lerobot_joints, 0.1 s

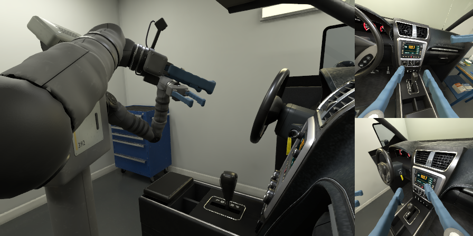R joints 98 42 -58 138 -158 110 35, 493 -80 1297, 86 33 -40, 35 -94 -2, 62. L joints 31 42 14 136 -128 103 -25, 469 222 1220, 65 -68 -34, -71 -70 6, 56. Camera 485 -606 1312, -12 98 -19, 99 11 -4
{"right_j1.pos": 98.1, "right_j2.pos": 42.3, "right_j3.pos": -58.3, "right_j4.pos": 137.8, "right_j5.pos": -157.7, "right_j6.pos": 110.4, "right_j7.pos": 34.9, "right_grip.pos": 50, "left_j1.pos": 31.3, "left_j2.pos": 41.5, "left_j3.pos": 14.3, "left_j4.pos": 136.2, "left_j5.pos": -128.3, "left_j6.pos": 103.0, "left_j7.pos": -24.6, "left_grip.pos": 45}

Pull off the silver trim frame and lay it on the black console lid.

{"right_j1.pos": 101.9, "right_j2.pos": 41.5, "right_j3.pos": -70.5, "right_j4.pos": 136.3, "right_j5.pos": -164.0, "right_j6.pos": 112.5, "right_j7.pos": 45.3, "right_grip.pos": 43, "left_j1.pos": 36.5, "left_j2.pos": 39.5, "left_j3.pos": 0.5, "left_j4.pos": 132.1, "left_j5.pos": -139.5, "left_j6.pos": 100.2, "left_j7.pos": -19.1, "left_grip.pos": 38}
